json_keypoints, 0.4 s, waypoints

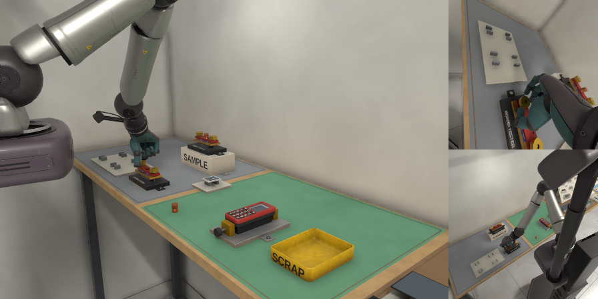R 366 296 43, 0 -1 -100, 52 86 -1, 19, tips 17 23 107, 17 71 108, 6 43 74, -10 41 66, -22 39 60. Base. Camera 114 -811 379, 42 87 -25, 90 -44 -1
{"arm": {"points": [366.1, 297.3, 163.1, 356.2, 279.2, 43.2, 376.5, 312.7, 42.9], "thumb": [16.8, 23.1, 106.6], "index": [17.0, 71.0, 107.9], "middle": [6.4, 43.4, 74.1], "ring": [-10.0, 40.6, 66.4], "little": [-21.5, 38.9, 59.7]}, "base": [0.0, 0.0, 0.000]}

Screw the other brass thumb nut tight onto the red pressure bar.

{"arm": {"points": [366.0, 296.7, 163.4, 376.2, 278.8, 43.6, 358.3, 313.5, 43.2], "thumb": [17.3, 23.0, 106.6], "index": [16.6, 71.2, 107.2], "middle": [5.7, 43.2, 73.9], "ring": [-10.0, 40.6, 66.5], "little": [-20.8, 39.0, 59.0]}}
